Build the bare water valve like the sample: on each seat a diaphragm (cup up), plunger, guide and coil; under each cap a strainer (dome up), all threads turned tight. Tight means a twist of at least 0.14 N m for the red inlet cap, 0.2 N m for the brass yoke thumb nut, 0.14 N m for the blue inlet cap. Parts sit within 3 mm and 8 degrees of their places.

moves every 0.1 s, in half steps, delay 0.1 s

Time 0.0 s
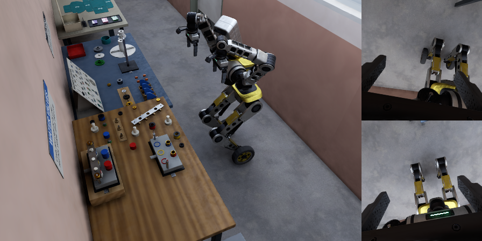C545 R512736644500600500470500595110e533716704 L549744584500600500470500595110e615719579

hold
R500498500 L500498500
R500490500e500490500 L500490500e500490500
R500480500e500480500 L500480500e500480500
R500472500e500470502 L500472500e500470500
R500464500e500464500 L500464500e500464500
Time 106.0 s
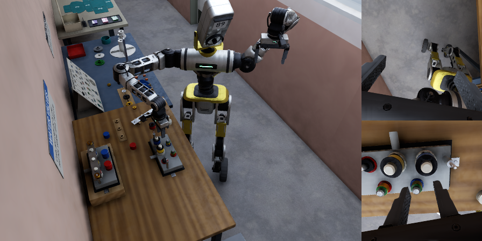C545 R460779506500600500450500586058e413713560 L596682523500600500401500515110e629658580

R400510506e467502560
R400524506500498500500
R404534507
R410546508
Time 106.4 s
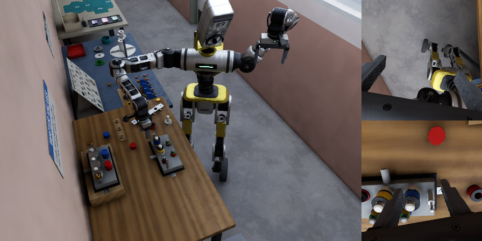C545 R438783507500600500449500586058e407715571 L596682523500600500401500515110e629658580

R417556505500498500500
R435560503
R461556503
R482538501500500502500
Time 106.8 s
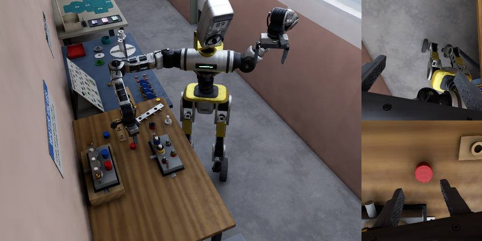C545 R423796508501600500448500585058e406720575 L596682523500600500401500515110e629658580

R494516501
hold
hold
R500500500
R500510500
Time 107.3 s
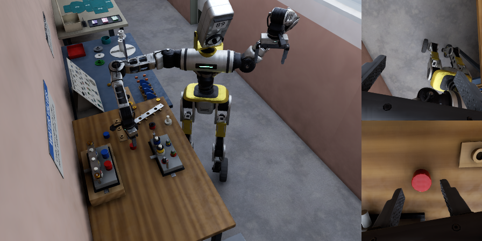C545 R423798508500600500448500585058e406720575 L596682523500600500401500515110e629658580

R500530500
R500542500
R500540498
R500528500e503502492
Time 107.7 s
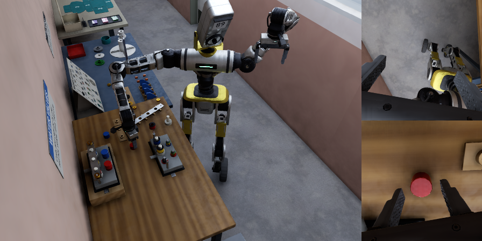C545 R422804508500600500448500585058e406723573 L596682523500600500401500515110e629658580

R500512500
hold
R500500500
R500500500500500500470
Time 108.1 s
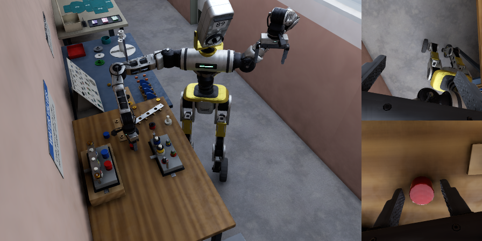C545 R422807508500600500448500585058e407723572 L596682523500600500401500515110e629658580

hold
hold
hold
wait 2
R502478498500498500504
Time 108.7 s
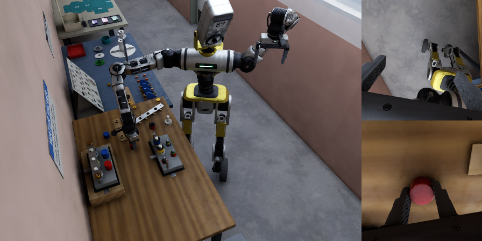C545 R422807508500600500448500585035e407723572 L596682523500600500401500515110e629658580

R508456497500494500500
R530440488500480500500
R553434481500464500500
R568436473500450500500
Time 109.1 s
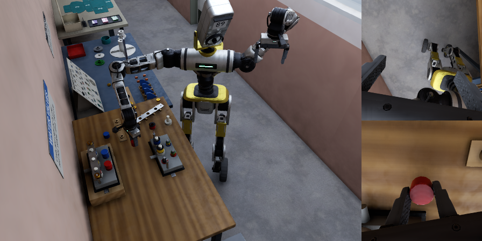C545 R431793505500600499431500573035e407719571 L596682523500600500401500515110e629658580

R575444472500442500500
R579452471500440500500
R583458469502438500500e530478446
R585460467500438500500e537476440
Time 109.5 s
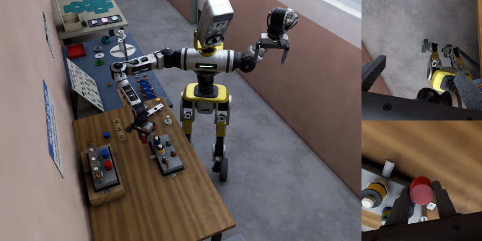C545 R449782498500600500406500533035e412715561 L596682523500600500401500515110e629658580

R585466467500438500500
R588472466500438500500
R590478466500440500500
R590488466500442498500
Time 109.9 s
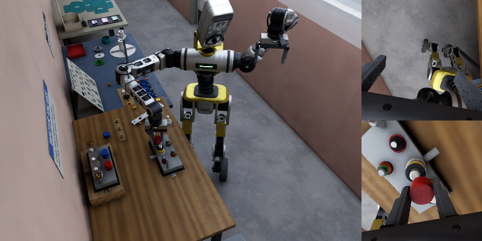C545 R466777492500600500400500492035e422712548 L596682523500600500401500515110e629658580

R585500467500446498500
R562518476498462500500
R536530487498480500500
R515522494500492500500
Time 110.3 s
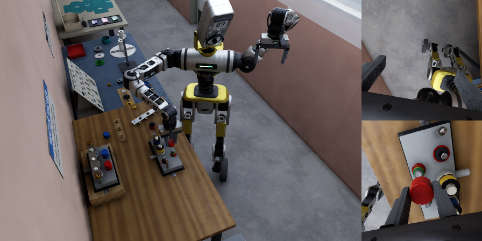C545 R480781486500600500407500462035e432714539 L596682523500600500401500515110e629658580

hold
hold
hold
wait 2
R498500500
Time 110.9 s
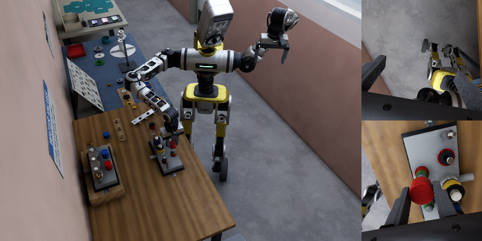C545 R480781486500600500407500462035e432715538 L596682523500600500401500515110e629658580

hold
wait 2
R500516502
R500532502
R500544502
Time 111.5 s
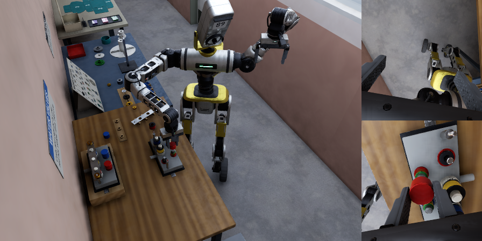C545 R480784486500600500407500462035e432716538 L596682523500600500401500515110e629658580

R500544500
R500536500
R500526500500508500500
R500514500500546500500e502498498
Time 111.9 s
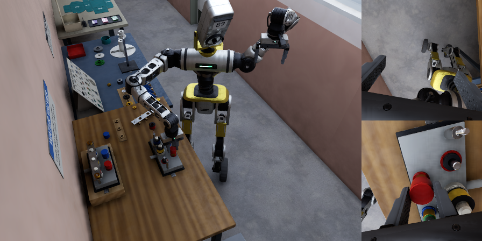C545 R480792486500600500406500465036e433720538 L596682523500600500401500515110e629658580

R498504500500586500500
R498502502500606500500
R498502500500610500500
R500502500500610500500
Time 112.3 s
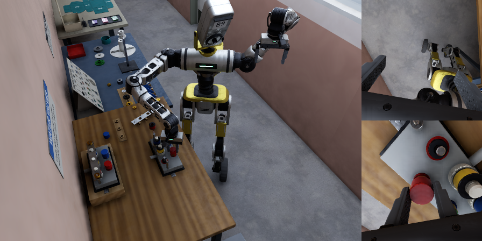C545 R480793486500600500407500537035e433720538 L596682523500600500401500515110e629658580

R498502500500608500500
R498502500500608500500
R498502500500610500500e503492496
R498502500500610500500
